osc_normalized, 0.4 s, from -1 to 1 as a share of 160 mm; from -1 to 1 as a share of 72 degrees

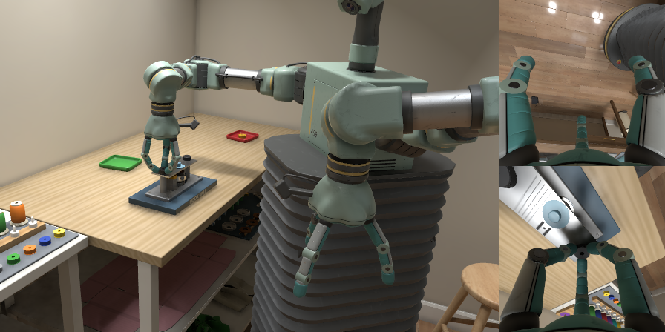R 465 -204 106, 0 0 -100, 35 94 0, 18, tips 0 -17 146, 16 8 146, -14 9 146. L 280 428 175, 0 0 -100, 0 -100 0, 142, tips 0 82 147, 71 -41 147, -71 -41 147. Base. Camera 599 954 555, -29 -89 -35, -96 29 6

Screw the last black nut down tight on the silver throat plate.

[0.005, 0.003, -0.001, -0.001, 0.000, -0.057, 0.92, 0.000, -0.073, 0.031, 0.094, 0.051, 0.050, -0.079, 0.058, 0.049, 0.000, 0.000, 0.000, 0.000, 0.000, 0.000, -1.00, 0.000, 0.000, 0.000, 0.000, 0.000, 0.000, 0.000, 0.000, 0.000, 0.000, 0.000, 0.000]
